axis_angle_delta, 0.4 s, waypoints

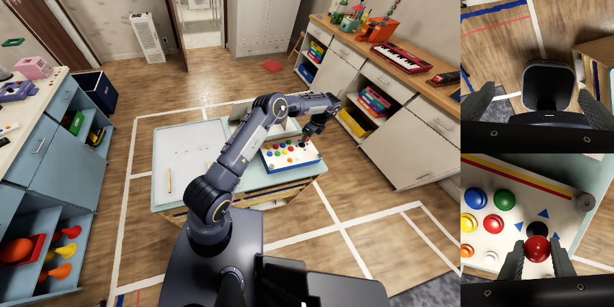R -358 -635 115, 0 0 -100, -71 -70 0, 32. L 424 131 377, 0 0 -100, 0 -100 0, 110. Base. Head -83 57. Camera -22 -72 755, 7 -55 -83, -99 -12 0

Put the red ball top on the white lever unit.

right position: 0.0 0.0 -1.0; rotation: 0.02 -0.04 -1.00 0.3; gripper: 0.0
left position: 0.0 0.0 0.0
base: 0.1 0.0 0.0
head: 0.1 0.0
